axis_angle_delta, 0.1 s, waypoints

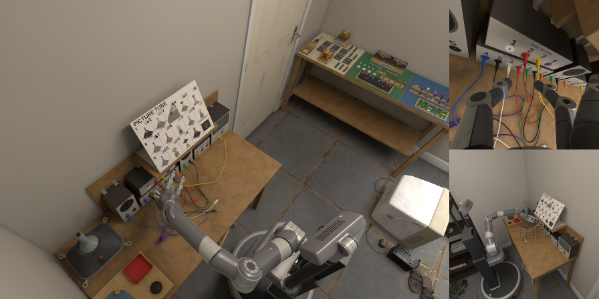R 703 243 166, 67 -37 -65, 1 -87 50, 44, tips 0 -38 182, 30 124 158, 0 30 182, -30 125 157. Camera 117 593 1460, 33 -49 -81, -77 -63 7

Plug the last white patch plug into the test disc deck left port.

position: 0.1 0.0 0.0; rotation: -0.85 0.18 -0.50 0.6; gripper: 3.3; thumb: 0.0 0.5 -0.7; index: 0.0 0.2 -0.2; middle: 0.0 0.2 -0.5; ring: 0.0 0.0 0.0
